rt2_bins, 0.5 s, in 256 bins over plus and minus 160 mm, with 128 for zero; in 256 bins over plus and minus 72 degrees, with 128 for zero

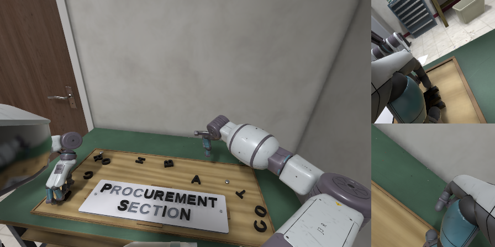R 800 -358 121, 0 0 -100, 100 1 0, 26, tips 24 26 134, 25 91 135, 9 54 93. L 572 312 19, 0 -1 -100, 100 1 0, 28, tips 24 -24 133, 25 -92 135, 9 -54 92. Base. Camera 28 -204 689, 89 -4 -46, -2 -100 5

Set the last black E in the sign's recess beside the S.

0 128 128 128 128 128 128 198 128 128 128 128 128 128 128 128 128 128 128 127 128 128 128 210 128 124 128 129 132 128 128 128 128 128 128 128
